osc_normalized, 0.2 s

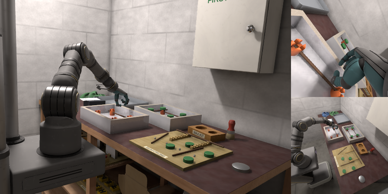R 539 351 909, 12 -16 -98, 99 1 12, 9, tips 14 24 90, 15 54 92, 5 36 62. Camera -231 -779 1199, 63 76 -17, 78 -63 6

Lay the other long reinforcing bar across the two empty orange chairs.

[0.062, -0.264, 0.096, 0.012, 0.007, -0.012, 0.78, 0.000, 0.000, 0.000, 0.000, 0.000, 0.000, 0.000, 0.000, 0.000]
